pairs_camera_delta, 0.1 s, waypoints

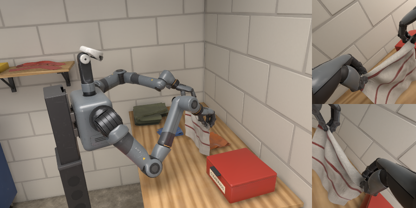R 273 108 1319, 21 84 50, 80 -44 40, 0, tips 17 42 121, 25 59 125, 6 59 125, -13 53 122. L 212 -9 1519, 27 91 30, -96 25 11, 0, tips 18 -45 120, 25 -59 125, 6 -58 124, -13 -53 121. Base. Camera 844, -6 -93 -37

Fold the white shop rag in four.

R: position x=-1 y=+1 z=+0 thumb thumb_x=+6 thumb_y=+31 thumb_z=-18 index index_x=-2 index_y=-23 index_z=-10 middle middle_x=+0 middle_y=-13 middle_z=-6 ring ring_x=+0 ring_y=+0 ring_z=-1 | L: position x=+0 y=+0 z=+0 rotation rx=+0.2 ry=-0.3 rz=+0.1 thumb thumb_x=+4 thumb_y=-27 thumb_z=-16 index index_x=-2 index_y=+22 index_z=-10 middle middle_x=+0 middle_y=+11 middle_z=-5 ring ring_x=+0 ring_y=+0 ring_z=+0 | base forward=+0 left=+0 turn_left=+0.0
